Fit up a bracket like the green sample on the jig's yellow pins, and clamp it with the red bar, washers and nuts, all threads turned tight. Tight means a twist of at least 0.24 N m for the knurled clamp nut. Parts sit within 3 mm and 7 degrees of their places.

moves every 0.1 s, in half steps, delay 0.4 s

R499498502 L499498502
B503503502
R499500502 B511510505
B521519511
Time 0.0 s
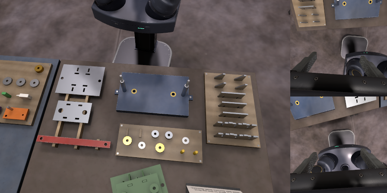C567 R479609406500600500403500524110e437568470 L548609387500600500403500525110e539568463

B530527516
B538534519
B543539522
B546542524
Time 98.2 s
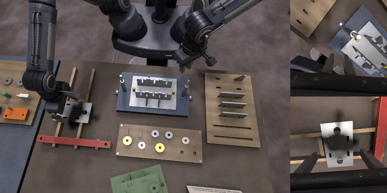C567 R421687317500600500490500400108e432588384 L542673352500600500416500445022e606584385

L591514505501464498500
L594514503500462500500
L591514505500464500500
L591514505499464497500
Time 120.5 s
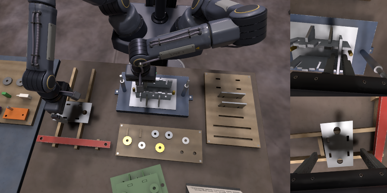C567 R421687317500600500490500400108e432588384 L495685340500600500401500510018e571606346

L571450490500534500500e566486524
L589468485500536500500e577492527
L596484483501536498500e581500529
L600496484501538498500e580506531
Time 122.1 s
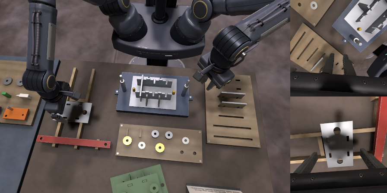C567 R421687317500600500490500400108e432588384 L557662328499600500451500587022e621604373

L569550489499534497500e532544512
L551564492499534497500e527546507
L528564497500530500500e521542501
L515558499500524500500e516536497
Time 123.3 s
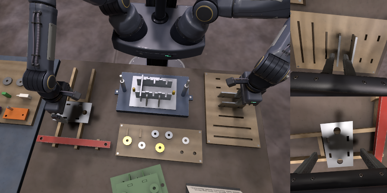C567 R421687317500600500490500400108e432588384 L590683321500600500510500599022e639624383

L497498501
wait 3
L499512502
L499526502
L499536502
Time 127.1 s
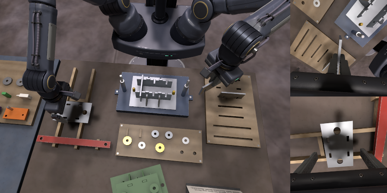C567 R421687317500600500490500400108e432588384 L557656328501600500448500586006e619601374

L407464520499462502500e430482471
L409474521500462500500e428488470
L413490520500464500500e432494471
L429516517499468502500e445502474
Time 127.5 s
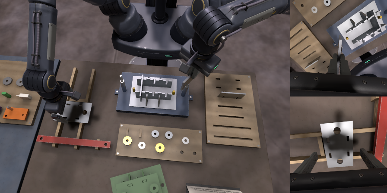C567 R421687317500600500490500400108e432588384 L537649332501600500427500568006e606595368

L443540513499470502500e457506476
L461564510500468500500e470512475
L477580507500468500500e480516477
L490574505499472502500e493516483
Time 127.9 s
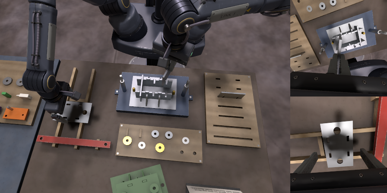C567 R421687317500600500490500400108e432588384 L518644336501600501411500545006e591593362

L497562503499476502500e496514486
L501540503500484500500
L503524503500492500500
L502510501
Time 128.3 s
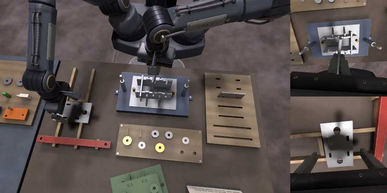C567 R421687317500600500490500400108e432588384 L508657338501600501403500523006e584595357

L502502501
hold
hold
hold
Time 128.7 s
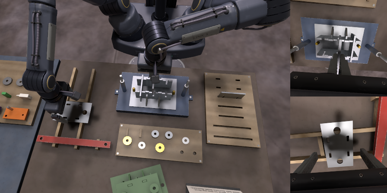C567 R421687317500600500490500400108e432588384 L507667338500600501401500511006e583597355

hold
L503498503
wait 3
L502512501
L504526501
L503536503
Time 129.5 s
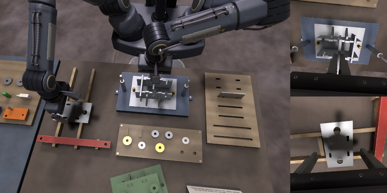C567 R421687317500600500490500400108e432588384 L508668338500600500401500510006e583597355

L503540503498500499500
L501534503
L501524503e500516487
L501518503
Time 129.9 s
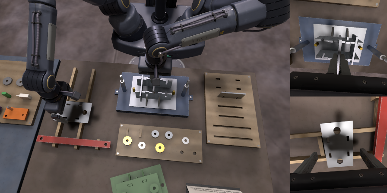C567 R421687317500600500490500400108e432588384 L508672338500600500401500510006e583598354

L501514503
L502508501
hold
hold
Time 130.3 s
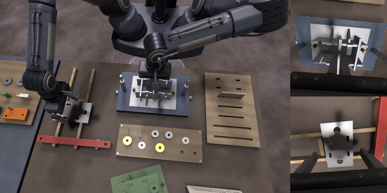C567 R421687317500600500490500400108e432588384 L508679338500600500401500510006e582600352

hold
L501512503
L501524503
L501526503
L501518503
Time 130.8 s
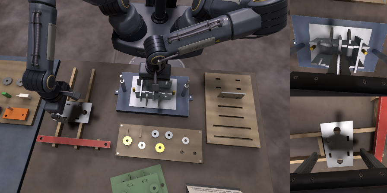C567 R421687317500600500490500400108e432588384 L508681338500600500401500510006e582601351

L501508503
hold
hold
L501502503500500500512
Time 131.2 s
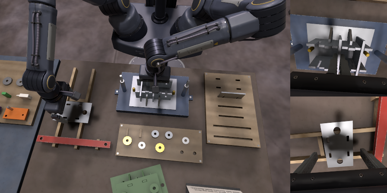C567 R421687317500600500490500400108e432588384 L508685338500600500401500510006e582603349

hold
hold
hold
hold
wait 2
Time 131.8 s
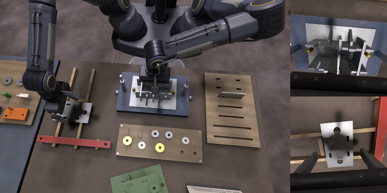C567 R421687317500600500490500400108e432588384 L508686338501600500401501510009e581603349

hold
L502478501
L502452501499502502504
L504428501499514502500e515480518
L512416502500528500500e519482519
L525414500501536498500e528482524
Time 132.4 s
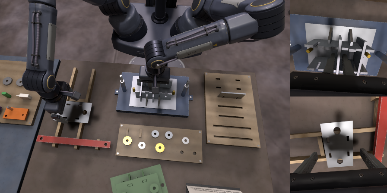C567 R421687317500600500490500400108e432588384 L508687338500600500401501510018e581603349

L540420500500538500500e537482529
L559438498500538500500e552486534
L577460498500538500500e561490539
L587484497501538498500e567498539
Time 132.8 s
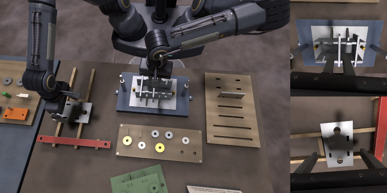C567 R421687317500600500490500400108e432588384 L509673338500600500402500521022e585599353

L592498494501538498500e569504539
L594508495501538498500e570510542
L592512496500538500500e566512543
L592512496500538500500e563514544
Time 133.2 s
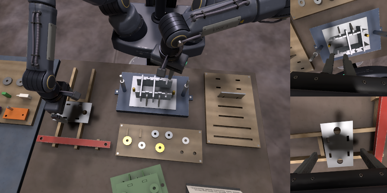C567 R421687317500600500490500400108e432588384 L521660337500600499412500548022e596595361

L594512495500540500500e560518547
L594512495501540498500e557522546
L592512496501538498500e553526543
L592512496501538498500e551530542
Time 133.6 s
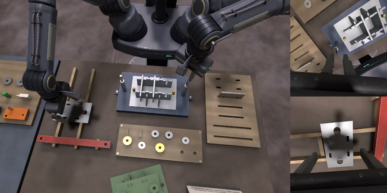C567 R421687317500600500490500400108e432588384 L540661336500600500429500570022e611597370

L594512495500540500500e551534542
L592516496500540500500e548538541
L587524497499538497500e543542535
L579540496499538497500
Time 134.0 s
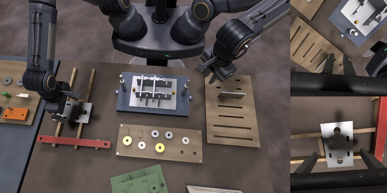C567 R421687317500600500490500400108e432588384 L563664334500600500455500589022e627603383

L568552497500538500500
L547558498500534500500
L527556500499528497500
L512546502499520497500
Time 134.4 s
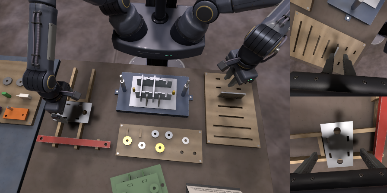C567 R421687317500600500490500400108e432588384 L580667333500600500479500598022e634609390

L504528501500512500500
L499512502500506500500
hold
hold
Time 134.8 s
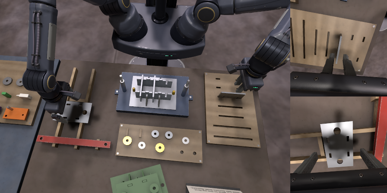C567 R421687317500600500490500400108e432588384 L591679332500600500505500600022e641619393

L499498502
hold
hold
hold
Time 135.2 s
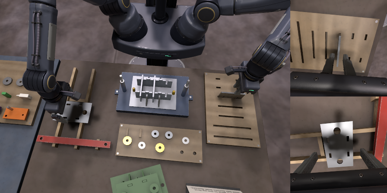C567 R421687317500600500490500400108e432588384 L591683332500600500510500599022e641621393

hold
L497498501
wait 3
L501512503e504514495
L501528503e506522494
L499538502e506520494
L499538502e504518493
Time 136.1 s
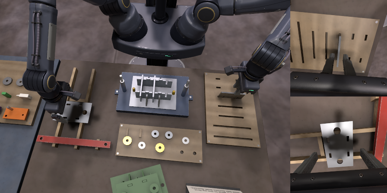C567 R421687317500600500490500400108e432588384 L591683332500600500510500599022e641621393

L499532502e504520493
L499524502
L499512502
hold
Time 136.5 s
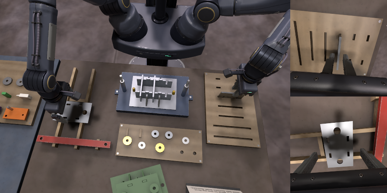C567 R421687317500600500490500400108e432588384 L591688332500600500510500599022e642624392

hold
L499498502500500500478
hold
hold
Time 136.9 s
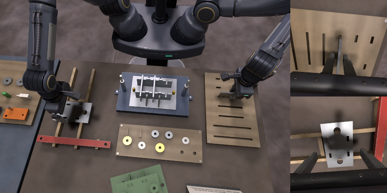C567 R421687317500600500490500400108e432588384 L591694332500600500510500599022e643627391

hold
hold
hold
hold
hold
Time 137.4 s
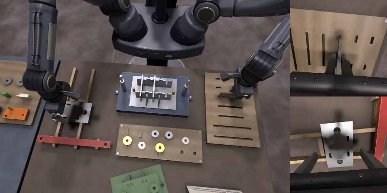C567 R421687317500600500490500400108e432588384 L591694332500600500510500599006e643627391

L499478502
L499454502500498500500
L495432503500488500500e488464504
L487420502500476500500e484458503
L472418503500468500500e478450497
L456424505500466500500e472448489
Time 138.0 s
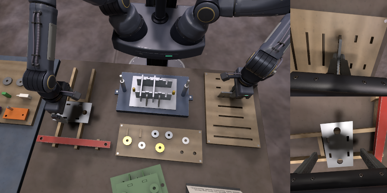C567 R421687317500600500490500400108e432588384 L591693332500600500510500599006e643626391

L442434504500464500500e466448481
L435444506500462500500e461450477
L429450506500462500500e459454472
L424454507500464500500e457456471
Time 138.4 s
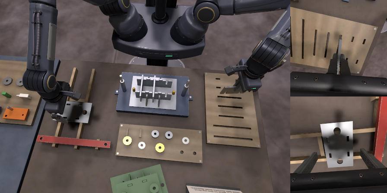C567 R421687317500600500490500400108e432588384 L589677333500600500495500600006e640617392

L422460506500464500500e454460468
L422460506500462500500e451460469
L422458506500462500500e451464471
L422458508497462501500e449468471
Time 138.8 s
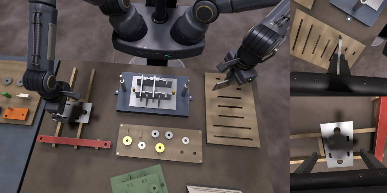C567 R421687317500600500490500400108e432588384 L575665333500600500468500595006e632607388

L424460507497464501500
L424460507500464500500
L422460506500462500500
L422462506499462502500
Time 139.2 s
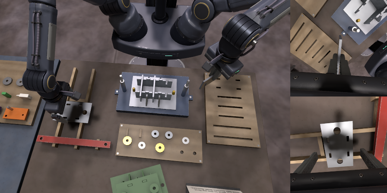C567 R421687317500600500490500400108e432588384 L558657334500600501443500582006e621598381

L424474507499464502500e447492464
L426488507500466500500e449500458
L435514506500468500500
L448538506499468502500
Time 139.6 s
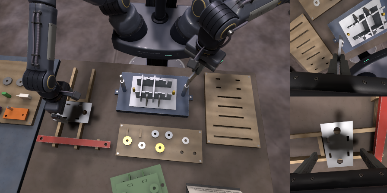C567 R421687317500600500490500400108e432588384 L542649336501600500423500564006e609592375

L465562505499466502500
L480572504500466500500
L493568502500470500500e492516479
L497558501499474502500e499516483
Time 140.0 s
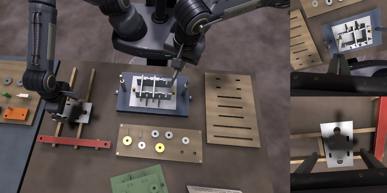C567 R421687317500600500490500400108e432588384 L526647337501600500409501542006e598591367

L501540503499482502500e499510489
L501524503e498506493
L501510503500498500500e499504496
L501502503
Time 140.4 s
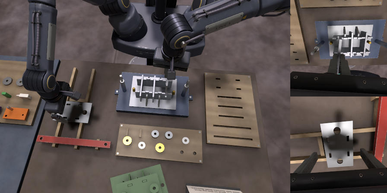C567 R421687317500600500490500400108e432588384 L521662337501600500402501519006e594593362

hold
hold
L502512501
L502526501
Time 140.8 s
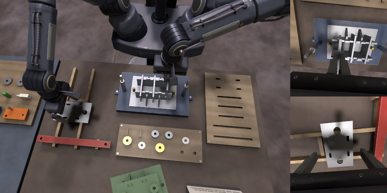C567 R421687317500600500490500400108e432588384 L520668337500600500401500510006e594594361

L503536503498498499500
L503538503
L501532503
L502524501
L501518503e502514488
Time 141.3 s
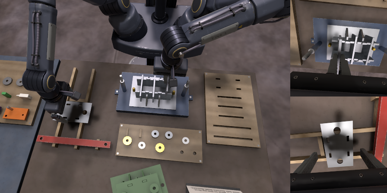C567 R421687317500600500490500400108e432588384 L521671337500600501401500510006e593595360

L501514503
L501508503
hold
hold
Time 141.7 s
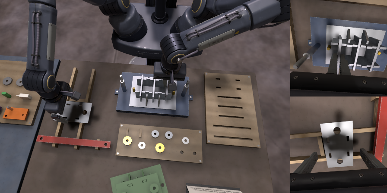C567 R421687317500600500490500400108e432588384 L521679337500600500400500510006e593597358

hold
L502512501
L502524501
L501526503
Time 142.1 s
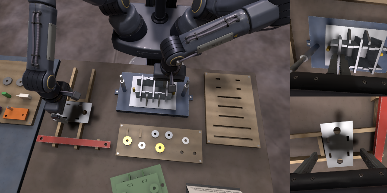C567 R421687317500600500490500400108e432588384 L521681337500600500400500510006e593599356

L501518503
L501510503
hold
hold
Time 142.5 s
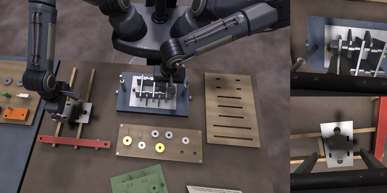C567 R421687317500600500490500400108e432588384 L521685337500600500400500510006e592600355

L501502503500500500512
hold
hold
hold
hold
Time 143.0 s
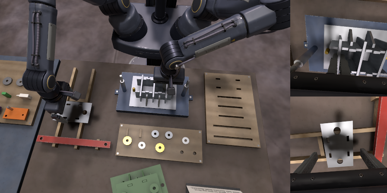C567 R421687317500600500490500400108e432588384 L521686337500600500400500510006e592600355

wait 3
L500476500
L500454500500502500528
L502440494500512500500e510488514
L502440482500522500500
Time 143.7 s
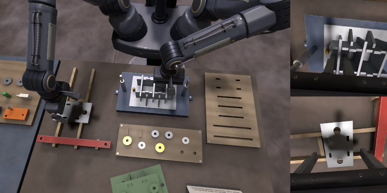C567 R421687317500600500490500400108e432588384 L521687337500600500400500510018e592601354

L503460459500526500500
L502482437500530500500
L503508421500536500500
L503524415500538500500e488552454
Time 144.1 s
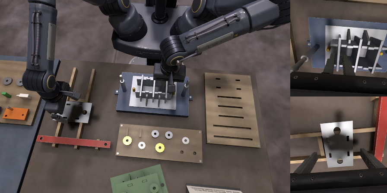C567 R421687317500600500490500400108e432588384 L521679336500600500401500513026e593598357

L503534415500538500500e486558453
L503536415498538499500e480556458
L502538417498538499500e476554463
L501538418498538499500e473552466
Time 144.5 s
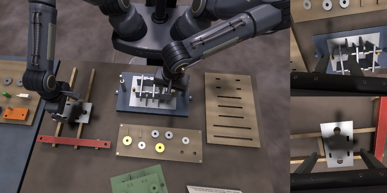C567 R421687317500600500490500400108e432588384 L521674324500600500406500535046e592602353

L503534427498534499500e474548470
L501530439498528499500
L500522460497520501500
L501516477497512501500
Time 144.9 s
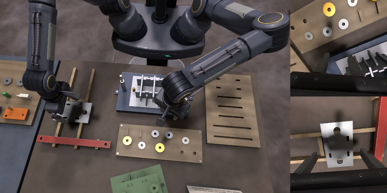C567 R421687317500600500490500400108e432588384 L521682305500600501420500560046e588614344

L503508490500506500500
L501502498500502500500
hold
hold
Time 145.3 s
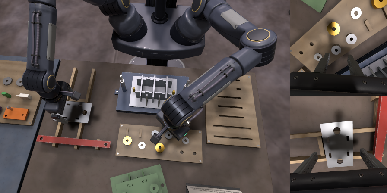C567 R421687317500600500490500400108e432588384 L521689292500600500435500576046e583622339

R502514501 L501508503
R504528501499500502500 L501520503
R503538503 L502532501
R503538503 L502534501
